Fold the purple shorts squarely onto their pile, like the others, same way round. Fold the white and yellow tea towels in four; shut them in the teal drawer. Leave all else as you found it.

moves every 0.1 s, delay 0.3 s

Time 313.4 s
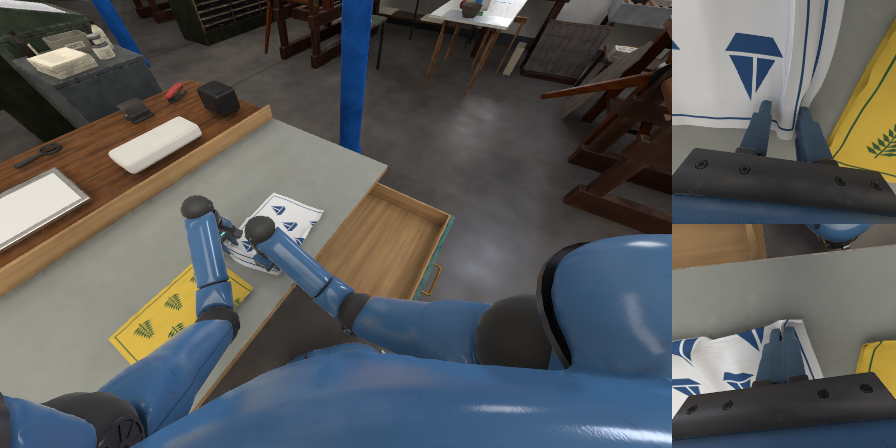C555 R452674327497600502452500412002e516637280 L407676346501600502453502412031e432638272 E489555

L502503502500500499495
L502503502
L501504502499500500496
L502504502
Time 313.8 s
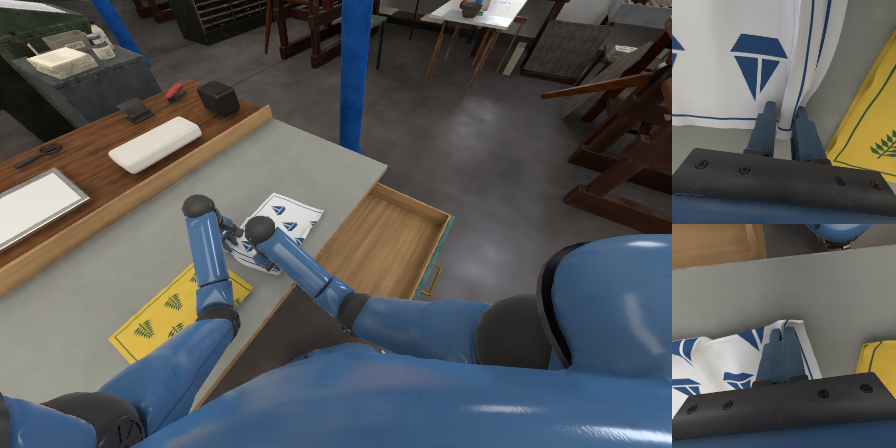C555 R452674327497600502452500412002e516637280 L407676347500600502453502412022e432638273 E489555

L502504502500500500496
L502504502
L502504502499500499494
L502504503499500499494
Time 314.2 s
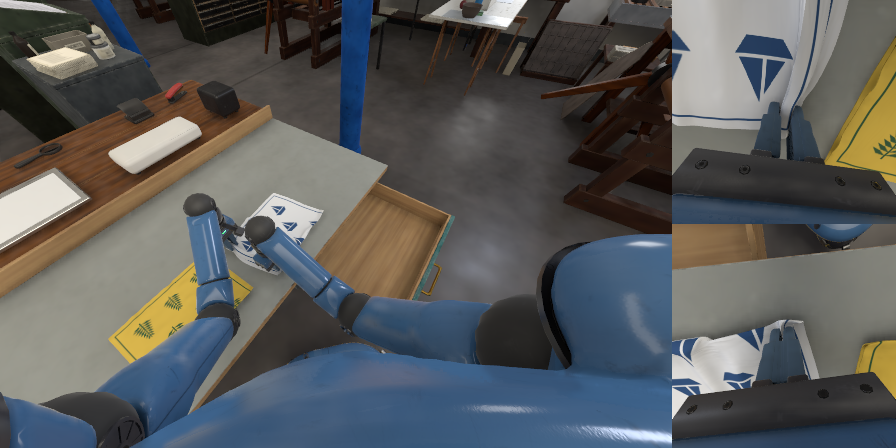C555 R452674327497600502452500412002e516637280 L408676348501600502453502412013e432638274 E489555

L502504503500500500500
hold
L501503501
L501504501500500500490
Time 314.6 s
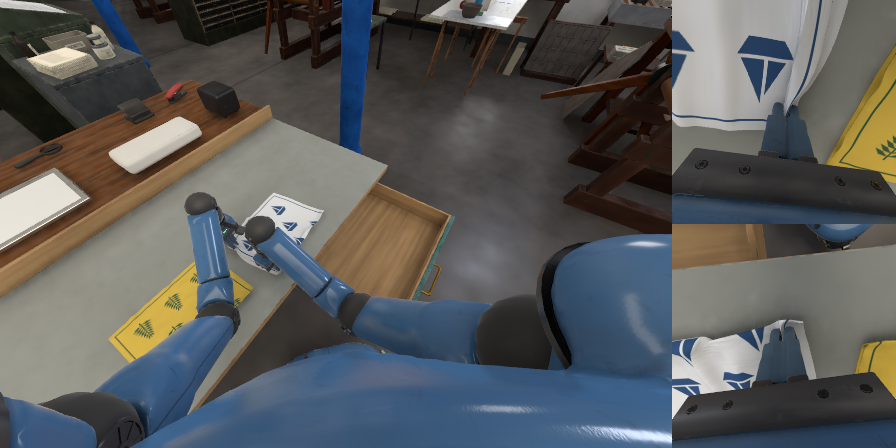C555 R452674327497600502452500412002e516637280 L408676349501600502454502411005e432637275 E489555

hold
hold
L500503500499500499500
hold
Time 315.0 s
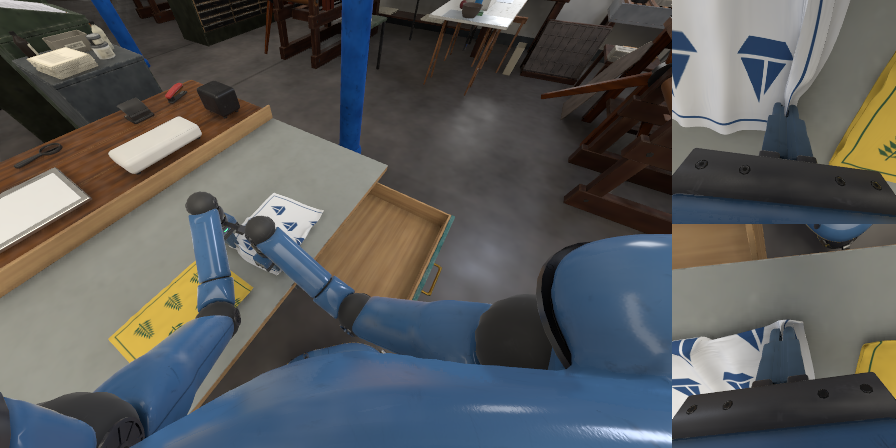C555 R452674327497600502452500412002e516637280 L409676350500600503454503411003e433637275 E489555

L500504500
hold
hold
L500502500
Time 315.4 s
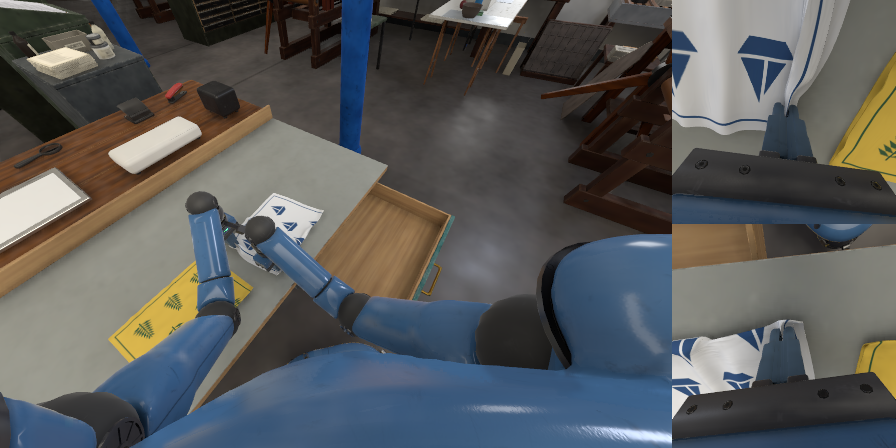C555 R452674327497600502452500412002e516637280 L409676350501600502454502411003e432637275 E489555

R500499501501500499500 L501501500501500499500
R501496501503500499500 L501497501503500498500
R501494501505500498500 L501493501504500498500
R502492502506500497500 L502489501505500498500
R502490502507499497500 L502486502505500497500
